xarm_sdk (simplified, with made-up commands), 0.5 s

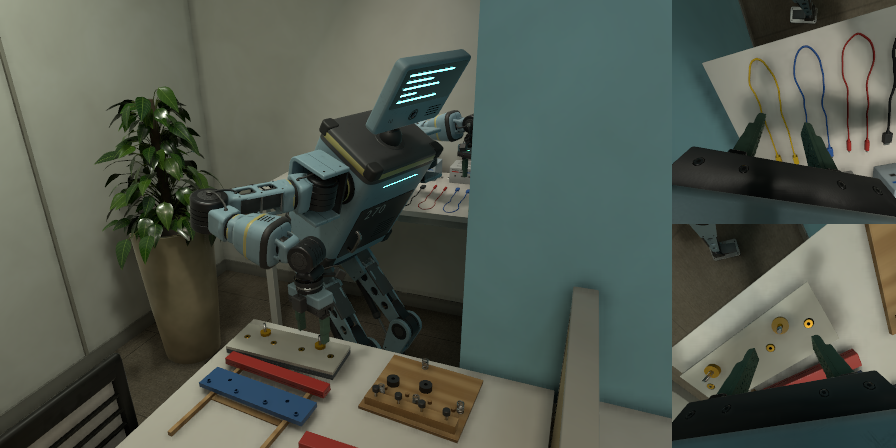R 313 -516 831, 1 0 -100, 100 -2 1, 75. L 114 522 931, -1 1 -100, -99 13 1, 50. Base. Camera 1120 -1198 1547, -67 64 -38, 71 71 -5
right.set_servo_cartesian([313.0, -516.3, 830.8, 179.7, -0.2, 89.0])
right.set_gripper_position(578)
left.set_servo_cartesian([114.1, 521.7, 930.8, 179.6, 0.3, -97.7])
left.set_gripper_position(389)
base.move(0.0, 0.0, 0.0)

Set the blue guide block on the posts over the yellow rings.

right.set_servo_cartesian([321.0, -625.3, 821.2, 179.9, -0.4, 46.3])
right.set_gripper_position(584)
left.set_servo_cartesian([114.2, 521.5, 930.9, 179.6, 0.3, -97.7])
